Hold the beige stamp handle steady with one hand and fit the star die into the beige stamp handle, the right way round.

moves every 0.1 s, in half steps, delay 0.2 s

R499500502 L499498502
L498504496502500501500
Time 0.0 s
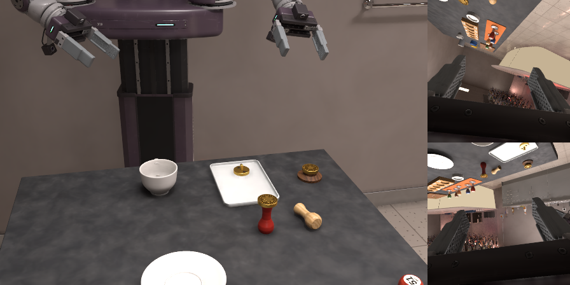C527 R440582516578552465536510593094e394483537 L557583529517550415595516528094e549485579

L496512486504502501500
R498498499 L496526471510504503500
L496540455516506506500
L493550442520506507500
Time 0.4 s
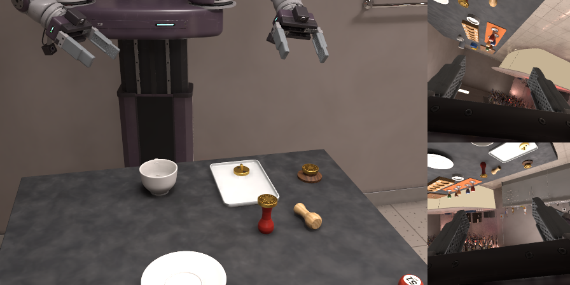C527 R439582516578552465536510593094e394483537 L557586526514554417595516527094e550486574

L491558435523506506500
L491562433525504505500
L491562433526502503500
L491560433526500501500
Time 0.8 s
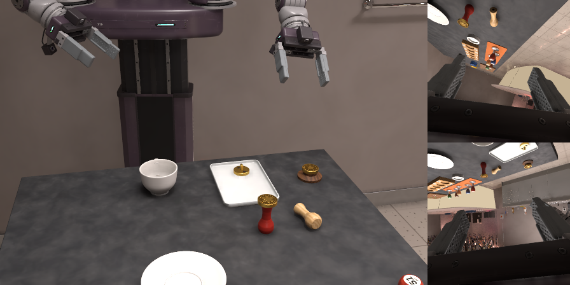C527 R440582516577552465536510593094e394483537 L555599511508567426595516525094e549491555

L494558432526500501471
L492558431527498499500
L490560431525496498500
L490558431524494496500
